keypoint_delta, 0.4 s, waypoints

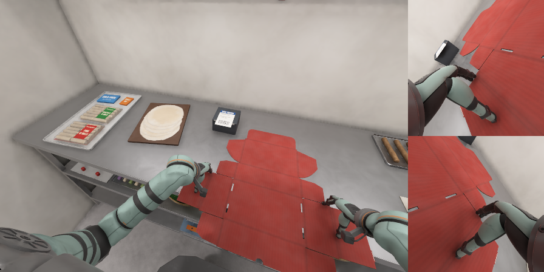R 397 569 197, 0 100 -1, 13 1 99, 81, tips 13 -11 103, 18 88 105, 3 89 105. L -14 569 338, -1 100 -1, -52 -1 -85, 81, tips 13 11 103, 18 -89 104, 4 -89 105. Base. Head 19 41. Camera 1442, -1 70 71, 100 2 0

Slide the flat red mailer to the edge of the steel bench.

R500472506498497495497502495t500500500i501500500m502494501 L507476494494496501497502487t500495501i500508501m499505500 B500500500 E499500
